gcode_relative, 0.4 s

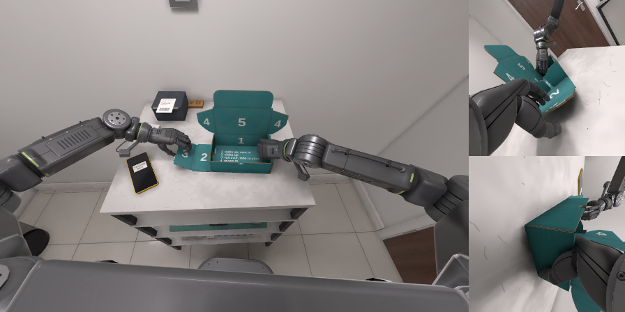R 505 -95 869, 70 -10 -71, -1 99 -16, 4, tips 10 31 104, 16 48 103, 4 47 104, -10 47 101, -23 47 91. L 477 214 878, 5 -35 -94, -12 93 -35, 46, tips 13 -10 104, 18 -69 105, 3 -69 106, -11 -69 102, -23 -71 92. Base. Camera 123 4 1356, 59 3 -81, 6 -100 0

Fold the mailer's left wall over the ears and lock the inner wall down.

T1 G91 G1 X0.0 Y0.0 Z0.0 A0.0 B0.0 C0.0 S0.0
T2 G91 G1 X-3.2 Y-46.3 Z-1.6 A0.4 B0.0 C0.5 S46.0
